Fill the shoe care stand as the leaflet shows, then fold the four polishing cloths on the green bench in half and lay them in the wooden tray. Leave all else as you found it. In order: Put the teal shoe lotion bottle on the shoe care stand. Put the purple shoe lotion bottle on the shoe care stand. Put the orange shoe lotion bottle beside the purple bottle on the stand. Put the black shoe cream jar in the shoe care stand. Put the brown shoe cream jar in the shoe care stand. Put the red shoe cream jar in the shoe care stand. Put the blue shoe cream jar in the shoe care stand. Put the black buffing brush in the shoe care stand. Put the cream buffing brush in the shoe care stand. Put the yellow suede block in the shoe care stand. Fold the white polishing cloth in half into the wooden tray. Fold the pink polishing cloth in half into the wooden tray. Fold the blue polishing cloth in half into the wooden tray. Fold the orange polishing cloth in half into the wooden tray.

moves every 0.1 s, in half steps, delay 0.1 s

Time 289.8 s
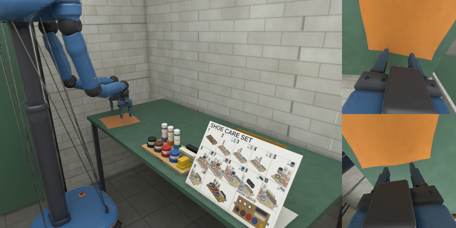C519 R410653680501600500586500551057e382580606 L384653724500600499414500449056e320582677

R489532500 L492532500
R499522501 L499524501
R500512500
L499502499
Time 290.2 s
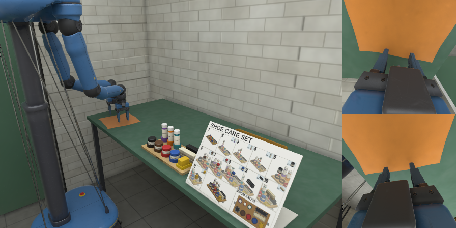C519 R408659680500600500586500551057e382580607 L382659724500600499414500449056e320582678

hold
hold
hold
hold
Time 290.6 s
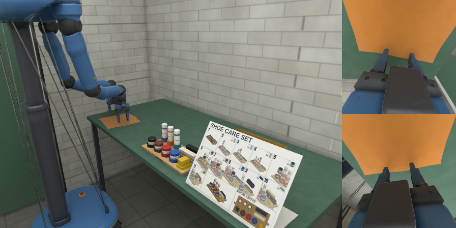C519 R407659680500600500586500551057e382580607 L382659724500600500414500449056e320582677

hold
hold
R501500499
hold
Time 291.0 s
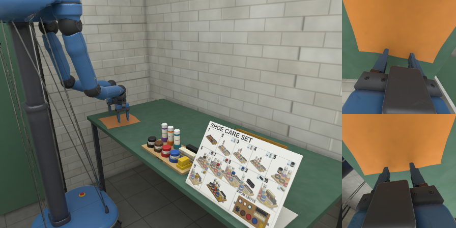C519 R408659680500600500586500551057e382580607 L382659724500600499414500449056e320582677

hold
hold
R501508501 L501508499
R501516501 L501518499503500500500
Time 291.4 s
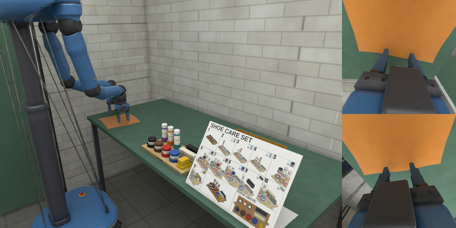C519 R408660680500600500586500551057e382580608 L382660724500600499414500449056e320582678

R500516500501500501500 L501518499
R499514499 L500512500
R500510500 L501508501
R500508500 L500508500
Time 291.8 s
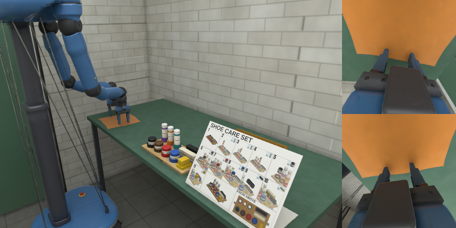C519 R408663680500600500586500551057e382579608 L382663724500600501414500449056e320582678

R500506500 L500508500
R500506500 L500508500
R500508500 L500508500
R500508500 L500506500
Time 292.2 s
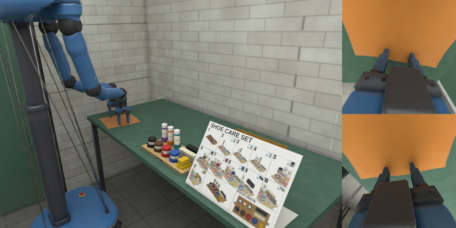C519 R408665680500600500586500551057e383579609 L382665724500600501414500449056e321582678

hold
hold
hold
L500504500
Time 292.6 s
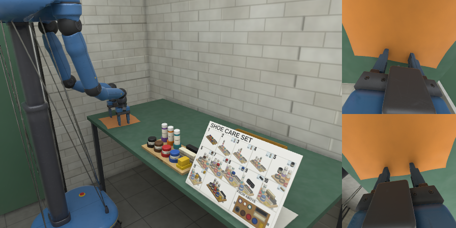C519 R408665680500600500586500551057e383579609 L382665724500600501414500449056e321582678

R500506500500500500493 L500504500500502500493
hold
hold
R500506500500498500504 L500504500500500500504
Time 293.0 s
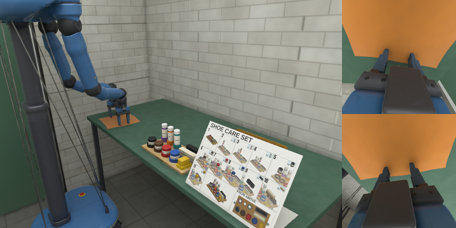C519 R408665680500600500586500551057e383579609 L382665724500600501414500450055e321582678

hold
hold
R500506500500500500494 L501504501499500499495
hold
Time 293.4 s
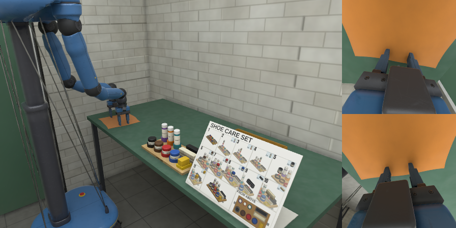C519 R408665680500600500586500551051e383579609 L382665724500600501414500450051e321582678

L501504501500500500494
hold
hold
hold
